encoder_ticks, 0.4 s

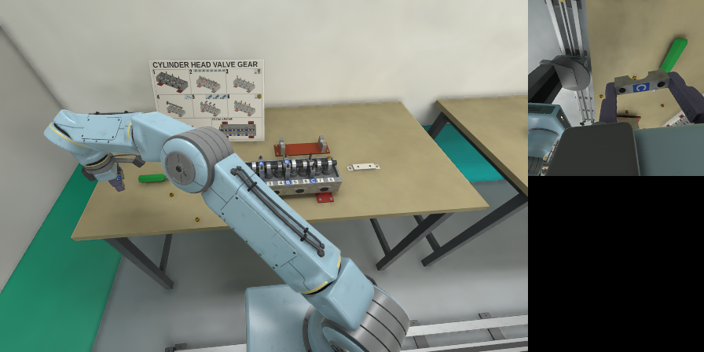R joints -45 58 29 50 -53 92 -70, 446 558 158, 0 -1 -100, 94 33 0, 62. Torso joints 489. Base. Camera 17 179 673, 64 -5 -76, -8 -100 0
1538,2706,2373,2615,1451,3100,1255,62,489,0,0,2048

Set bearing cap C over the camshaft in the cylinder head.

1666,2572,2401,2872,1516,2967,1324,53,489,0,0,2048
